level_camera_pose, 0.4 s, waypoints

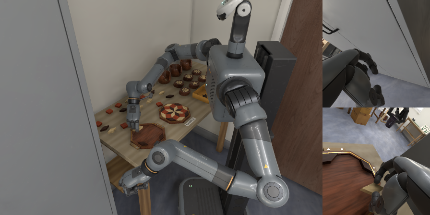R -139 817 918, 0 100 0, -9 0 -100, 9, tips 17 28 108, 25 62 109, 6 45 63, -13 42 57. L -108 763 510, 0 100 -1, 99 1 16, 13, tips 17 -26 108, 26 -67 109, 6 -44 74, -13 -40 67. Base. Camera 868, -1 59 80, 100 1 0
R465704479500600500491500400009t500500500i500500500m500500500r500500500 L473691377500600499599501516013t500500500i500500500m500500500r500500500 B500500500

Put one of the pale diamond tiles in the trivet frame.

R483706465500600500491500400000t501506497i499493497 L473691378500600499599501516013
